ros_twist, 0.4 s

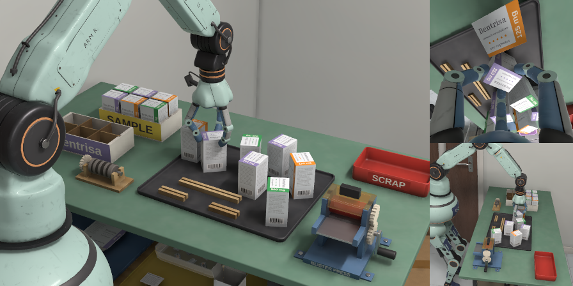R 548 -45 94, 0 0 -100, 62 -79 1, 51, tips 0 -33 147, 29 17 147, -29 17 147. Base. Camera -675 -732 843, 77 43 -48, 49 -87 0

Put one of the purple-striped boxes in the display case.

twist: {linear: {x: 0.001, y: 0.001, z: 0.023}, angular: {x: 0.00, y: 0.00, z: 0.00}}
gripper: {position: 0.035}
thumb: {thumb_x: 0.000, thumb_y: 0.012, thumb_z: -0.005}
index: {index_x: -0.017, index_y: -0.010, index_z: -0.008}
middle: {middle_x: 0.018, middle_y: -0.012, middle_z: -0.008}
cmd_vel: {linear: {x: 0.000, y: 0.000}, angular: {z: 0.000}}
